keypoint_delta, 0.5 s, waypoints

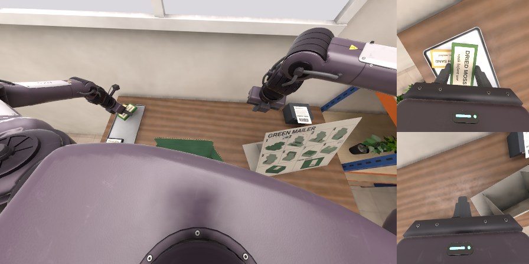R 238 459 315, 7 97 23, 96 0 -28, 0. L -440 685 448, 15 97 22, 84 0 -54, 56. Base. Camera 1558, 0 91 41, 100 0 0

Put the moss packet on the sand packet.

R500500500495500502504500499 L508499515493501509494500494 B500500500
